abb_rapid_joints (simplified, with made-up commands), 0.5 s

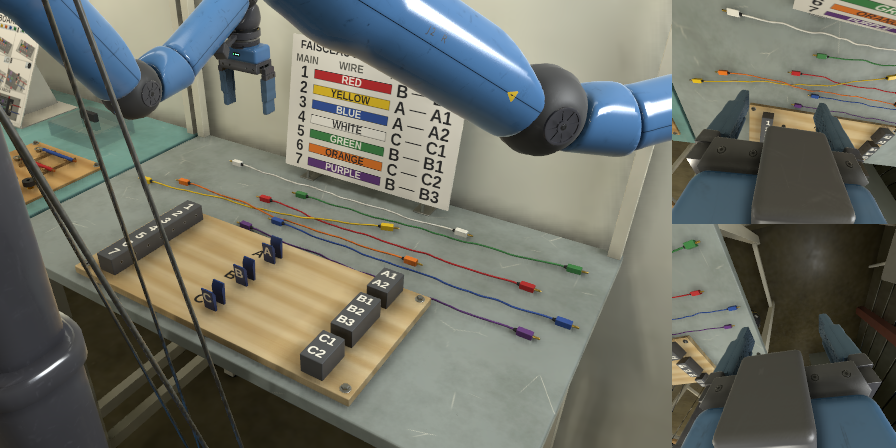R joints 43 50 48 0 -98 -43, 537 -635 1070, 0 0 -100, 0 -100 0, 94. L joints 3 29 86 0 -115 -3, 591 243 1070, 0 0 -100, 0 -100 0, 94. Torso joints 830. Base. Camera -342 -575 1534, 71 46 -53, 54 -84 0
T_ROB_R: MoveAbsJ [42.6,49.7,48.0,0.0,-97.7,-42.6], v10, fine, tool0;
T_ROB_R: g_MoveTo 94.0;
T_ROB_L: MoveAbsJ [3.0,28.8,86.0,0.0,-114.9,-3.0], v10, fine, tool0;
T_ROB_L: g_MoveTo 94.0;
Set_torso [830.1];
Set_base [0.0,0.0,0.0];

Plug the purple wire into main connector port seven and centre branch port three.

T_ROB_R: MoveAbsJ [42.9,49.8,47.7,0.1,-97.5,-42.9], v150, fine, tool0;
T_ROB_L: MoveAbsJ [2.7,28.6,86.6,-0.1,-115.1,-2.8], v150, fine, tool0;
Set_base [36.9,36.6,0.0];
